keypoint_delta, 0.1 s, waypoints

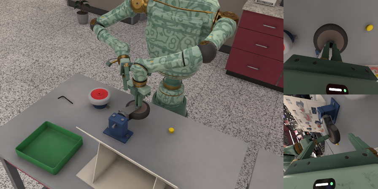R -34 812 1070, 16 48 -86, -9 88 47, 110. L 30 840 951, 0 100 0, 70 0 -71, 10. Base. Camera 966, 4 64 77, 100 -6 0

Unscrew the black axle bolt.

R499501499499499500501499500 L498501498497500522500499476 B500500500
